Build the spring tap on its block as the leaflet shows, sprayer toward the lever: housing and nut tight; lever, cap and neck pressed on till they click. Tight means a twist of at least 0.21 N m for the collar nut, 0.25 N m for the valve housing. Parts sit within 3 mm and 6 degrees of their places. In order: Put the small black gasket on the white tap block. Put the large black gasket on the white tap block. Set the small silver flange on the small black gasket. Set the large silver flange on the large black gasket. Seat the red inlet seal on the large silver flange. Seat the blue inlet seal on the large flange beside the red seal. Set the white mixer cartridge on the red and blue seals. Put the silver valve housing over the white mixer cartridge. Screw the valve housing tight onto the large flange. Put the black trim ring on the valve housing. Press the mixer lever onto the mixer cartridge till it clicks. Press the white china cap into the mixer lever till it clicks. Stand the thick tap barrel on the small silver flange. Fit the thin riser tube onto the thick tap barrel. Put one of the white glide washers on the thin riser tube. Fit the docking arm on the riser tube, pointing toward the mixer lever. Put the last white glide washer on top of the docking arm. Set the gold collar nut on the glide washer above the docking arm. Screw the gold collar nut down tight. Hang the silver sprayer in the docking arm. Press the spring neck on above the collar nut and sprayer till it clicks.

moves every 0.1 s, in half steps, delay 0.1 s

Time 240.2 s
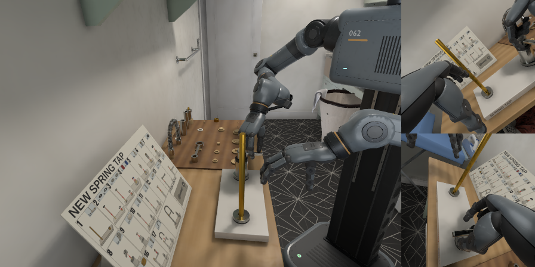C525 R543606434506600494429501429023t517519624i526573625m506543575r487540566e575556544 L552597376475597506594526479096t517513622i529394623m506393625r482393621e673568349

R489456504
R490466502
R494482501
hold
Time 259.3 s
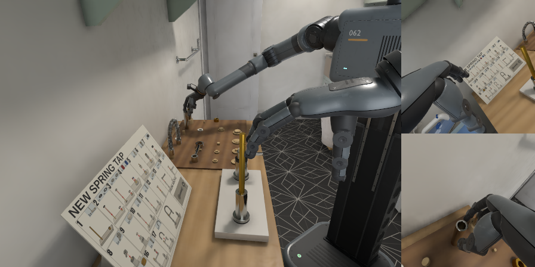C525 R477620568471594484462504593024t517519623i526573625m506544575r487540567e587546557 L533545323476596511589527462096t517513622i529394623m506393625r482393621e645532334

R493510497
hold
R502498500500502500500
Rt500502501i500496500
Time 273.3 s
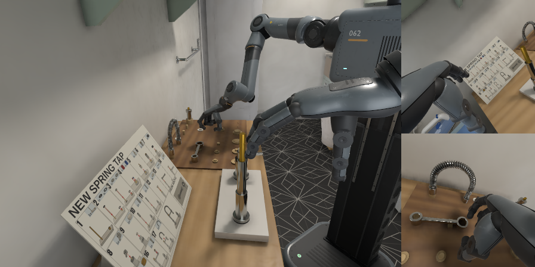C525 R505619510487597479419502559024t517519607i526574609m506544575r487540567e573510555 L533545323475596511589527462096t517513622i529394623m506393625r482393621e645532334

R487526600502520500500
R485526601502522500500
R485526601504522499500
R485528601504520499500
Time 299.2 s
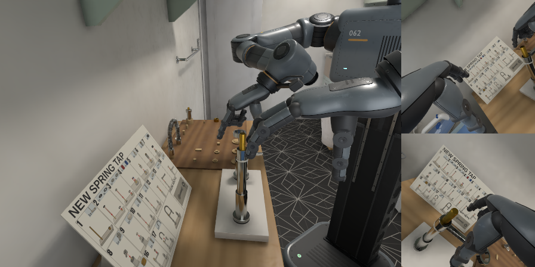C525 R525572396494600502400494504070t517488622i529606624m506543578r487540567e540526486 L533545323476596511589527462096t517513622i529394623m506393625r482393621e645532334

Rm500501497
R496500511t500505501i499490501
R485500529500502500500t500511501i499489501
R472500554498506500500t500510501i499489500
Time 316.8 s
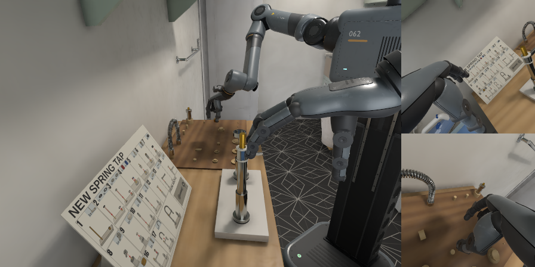C525 R511608520483598491460501592028t517516624i526576625m506544575r487540566e573501553 L533545323475596511589527462096t517513622i529394623m506393625r482393621e645532334

R502546595500530502500
R502544595500530502500
R506542597498532502500
R510536594499530504500
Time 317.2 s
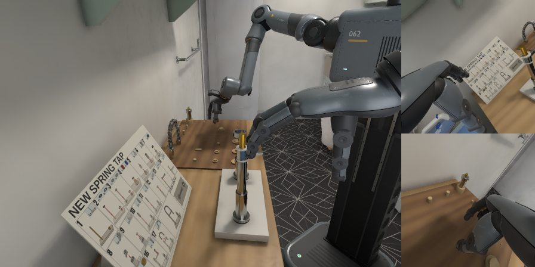C525 R511618542480598495482501598028t517516624i526576625m506544575r487540566e574503554 L533545323476596511589527462096t517513622i529394623m506393625r482393621e645532334

R512524575500522502500
R512514551500516500500
R510510539502514502500
R509510537502512502500e510512510
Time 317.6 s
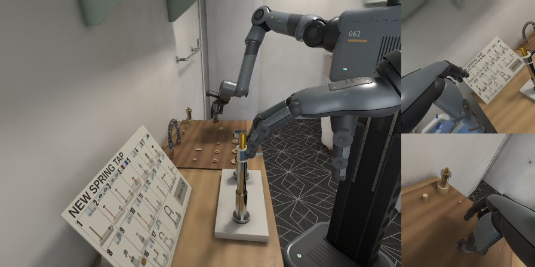C525 R514622555478598498497501600028t517516624i526576625m506544575r487540566e574503554 L533545323475596511589527462096t517513622i529394623m506393625r482393621e645532334

R510510541500512500500e515514513
R519512555500516500500e521514516
R522512561500518502500e521514516
R523512565500520502500e521516516
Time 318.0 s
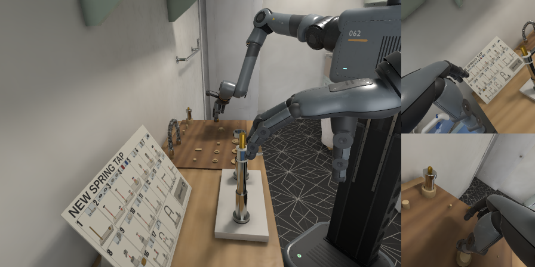C525 R517625567478597501509501600028t517516624i526576625m506544575r487540566e578506558 L533545323476596511589527462096t517513622i529394623m506393625r482393621e645532334

R525514577500524502500e521518516
R529516586500526502500e519514513
R523512575500524502500e514512510
R518508553500518502500
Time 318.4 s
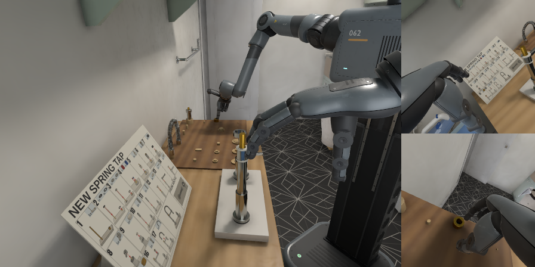C525 R523628584477597505527501596028t517516624i526576625m506544575r487540566e582510561 L533545323476596511589527462096t517513622i529394623m506393625r482393621e645532334

R509504527
R503502507502502500500
hold
hold
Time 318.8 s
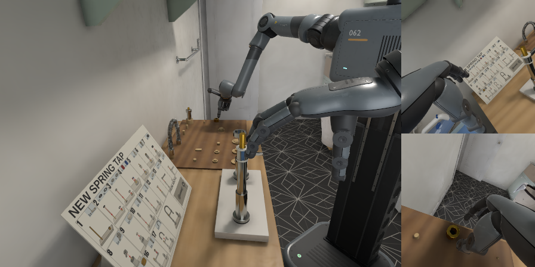C525 R524628588477597507531501595028t517516624i526576625m506544575r487540566e583510561 L533545323476596511589527462096t517513622i529394623m506393625r482393621e645532334

R491518504
R481538508
R479542506
R482536503
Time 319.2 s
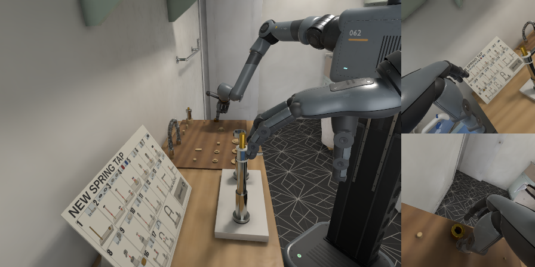C525 R521635588477597506530501595028t517516624i526576625m506544575r487540566e585521563 L533545323475596511589527462096t517513622i529394623m506393625r482393621e645532334

R490520502
R498504500
hold
Rt500503500i500497500
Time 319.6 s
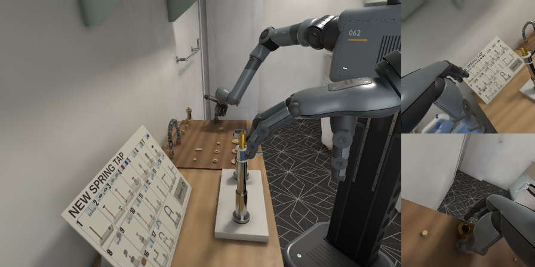C525 R520637589477597507530501595028t517516624i526576625m506544575r487540566e586526562 L533545323476596511589527462096t517513622i529394623m506393625r482393621e645532334

R500500500t500505500i500495500
Rt500506500
Rt500505500i500495500
Rt500505500i500495500
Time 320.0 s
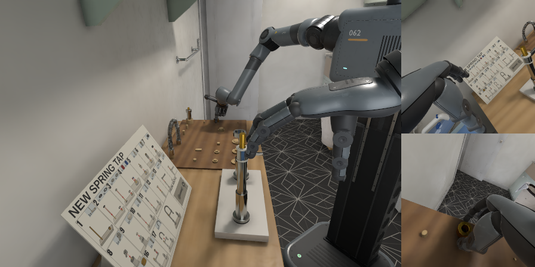C525 R520638589477597507530501595020t517521624i526571625m506544575r487540566e586526562 L533545323476596511589527462096t517513622i529394623m506393625r482393621e645532334

Rt500505500i500495500
Rt500505500i500495500
Rt500501500i500499500
Rt500510497i499490497m500500499r500500499
Rt502520494i499481493m500500497r500500497
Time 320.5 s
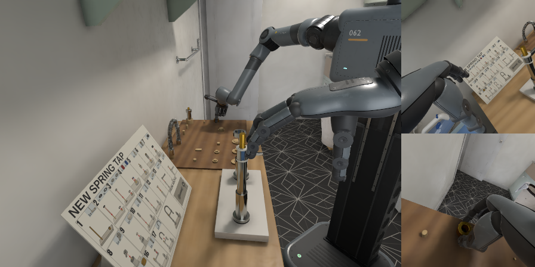C525 R520637588477597507530501595016t517524624i525568625m506544575r487540566e585526562 L533545323475596511589527462096t517513622i529394623m506393625r482393621e645532334

Rt503527491i498475490
Rt504525492m500500497r500500497
Rt505525492i498475491m500500497r500500497
Rm500500497
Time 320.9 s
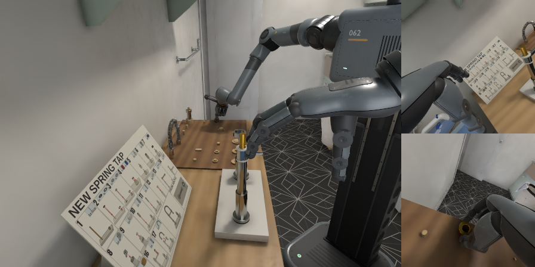C525 R520638589477597507530501595012t515526623i525566624m506544571r487540563e586526562 L533545323476596511589527462096t517513622i529394623m506393625r482393621e645532334

Rm500500497r500500497
hold
Rt506525492i498475490m500500497r500500497
hold
hold
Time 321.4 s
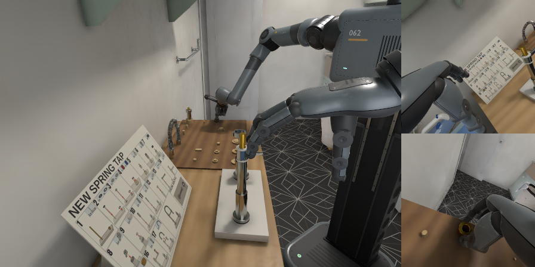C525 R520637589477597507530501595012t515526623i525566625m506544567r487540559e586526562 L533545323476596511589527462096t517513622i529394623m506393625r482393621e645532334

R499480494500498500500t507525492m500500497r500501499
R497464482500494500500
R487468452500484500500
R479478421500474500500m500501499r500501499
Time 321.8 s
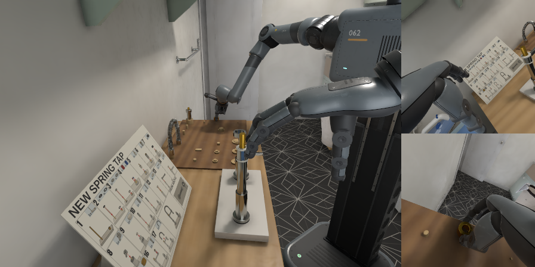C525 R519633586477597506527501596013t516526623i525566625m506544564r487541558e584519562 L533545323476596511589527462096t517513622i529394623m506393625r482393621e645532334

R472480406500468500500
R471482402500466500500
R472482399498466500500
R475480403498466500500
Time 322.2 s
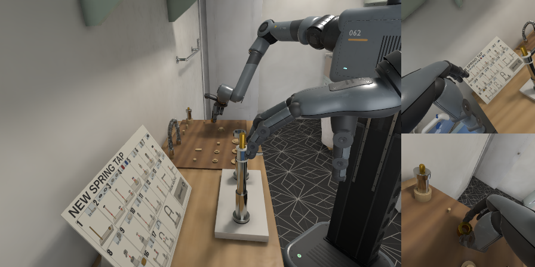C525 R513629564476597500503501600013t516526623i525566625m506545563r487542557e582517561 L533545323476596511589527462096t517513622i529394623m506393625r482393621e645532334

R479472402500466500500
R486464405500466500500
R492458406498466500500e483470487
R496452407500468500500e483462487
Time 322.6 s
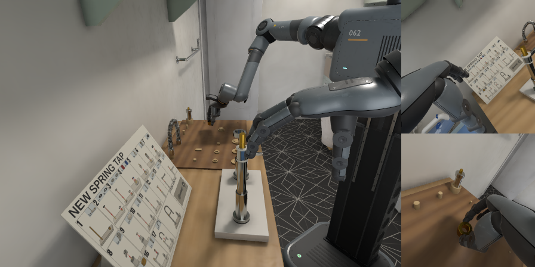C525 R508622543477597493477501597013t516526623i525566625m506545563r487542557e580514560 L533545323476596511589527462096t517513622i529394623m506393625r482393621e645532334

R499448409500470500500e483458485
R501446410500470500500
R503446412498468500500
R501444412498468500500
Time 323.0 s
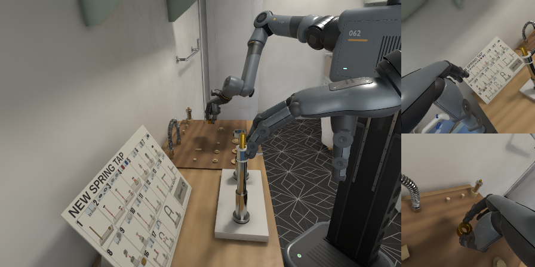C525 R508610522479597488455501589013t516526623i525566625m506545563r487542557e576504556 L533545323476596511589527462096t517513622i529394623m506393625r482393621e645532334

R501446410500468498500
R501446410500468498500
R501446412500470500500
R501444412500470500500
